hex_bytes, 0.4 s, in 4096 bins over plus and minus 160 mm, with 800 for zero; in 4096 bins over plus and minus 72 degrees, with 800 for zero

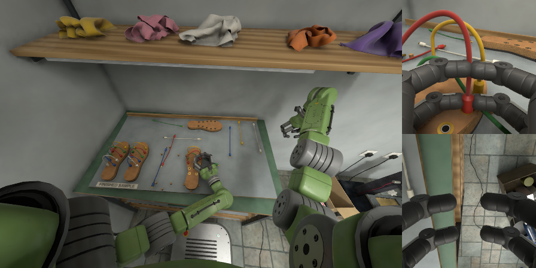R 492 587 458, 0 100 1, 100 0 -6, 21, tips 18 -18 131, 18 18 131, -18 19 131, -18 -19 131. L -10 672 380, -44 3 90, 90 0 44, 0, tips 17 6 129, 18 -4 129, -18 -11 129, -18 10 128. Base. Camera 737, 0 78 62, 100 0 0

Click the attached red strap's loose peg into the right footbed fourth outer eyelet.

806800803800800800D4D80080080080080080080080080080080080080280B80A800800800C897FF8D18418006D785A8006FE85F800910867800800800
